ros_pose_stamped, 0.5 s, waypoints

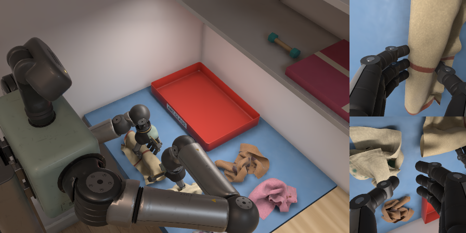R 418 -77 132, 24 30 -93, 6 95 32, 26, tips 0 -23 145, 23 20 147, 0 21 147, -23 21 147. L 448 130 54, 16 0 -99, -99 4 -16, 37, tips 0 51 145, 23 -6 147, 0 -4 147, -23 -3 147. Base. Camera -92 -763 1349, 41 55 -73, 81 -59 1
right_pose: {position: {x: 0.4178, y: -0.0773, z: 0.1317}, orientation: {x: 0.046, y: 0.980, z: 0.156, w: 0.114}}
right_gripper: {position: 0.0258}
right_thumb: {thumb_x: 0.0000, thumb_y: -0.0228, thumb_z: 0.1448}
right_index: {index_x: 0.0230, index_y: 0.0205, index_z: 0.1466}
right_middle: {middle_x: 0.0000, middle_y: 0.0206, middle_z: 0.1468}
right_ring: {ring_x: -0.0230, ring_y: 0.0211, ring_z: 0.1466}
left_pose: {position: {x: 0.4483, y: 0.1302, z: 0.0536}, orientation: {x: -0.690, y: 0.719, z: -0.055, w: 0.058}}
left_gripper: {position: 0.0368}
left_thumb: {thumb_x: 0.0000, thumb_y: 0.0509, thumb_z: 0.1445}
left_index: {index_x: 0.0230, index_y: -0.0061, index_z: 0.1470}
left_middle: {middle_x: 0.0000, middle_y: -0.0036, middle_z: 0.1470}
left_ring: {ring_x: -0.0230, ring_y: -0.0034, ring_z: 0.1470}
base: {forward: 0.0000, left: 0.0000, turn_left: 0.000}

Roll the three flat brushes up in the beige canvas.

right_pose: {position: {x: 0.4177, y: -0.0771, z: 0.1318}, orientation: {x: 0.046, y: 0.980, z: 0.157, w: 0.114}}
right_gripper: {position: 0.0263}
right_thumb: {thumb_x: 0.0000, thumb_y: -0.0237, thumb_z: 0.1446}
right_index: {index_x: 0.0230, index_y: 0.0208, index_z: 0.1467}
right_middle: {middle_x: 0.0000, middle_y: 0.0216, middle_z: 0.1467}
right_ring: {ring_x: -0.0230, ring_y: 0.0212, ring_z: 0.1466}
left_pose: {position: {x: 0.4643, y: 0.1636, z: 0.0862}, orientation: {x: -0.774, y: 0.618, z: -0.081, w: 0.109}}
left_gripper: {position: 0.0107}
left_thumb: {thumb_x: 0.0000, thumb_y: 0.0327, thumb_z: 0.1437}
left_index: {index_x: 0.0230, index_y: 0.0038, index_z: 0.1436}
left_middle: {middle_x: 0.0000, middle_y: 0.0053, middle_z: 0.1436}
left_ring: {ring_x: -0.0230, ring_y: 0.0051, ring_z: 0.1435}
base: {forward: 0.0000, left: 0.0005, turn_left: 0.000}
